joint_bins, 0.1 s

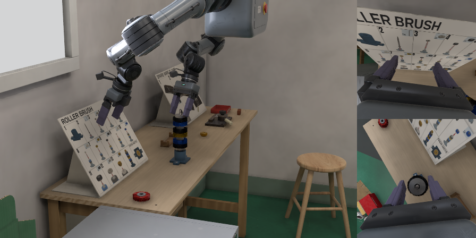R joints 36 35 -87 127 -49 -55 -104, 222 8 207, 16 42 -90, 94 -35 0, 59. L joints 36 68 -69 125 -47 -46 -64, 398 280 233, 43 -4 -90, -9 -100 0, 92. Torso joints 615. Base. Camera -468 1934 709, 33 -91 -25, -94 -34 0

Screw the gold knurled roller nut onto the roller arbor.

127 138 127 135 134 129 123 159 128 128 128 128 128 128 128 251 128 128 128 128
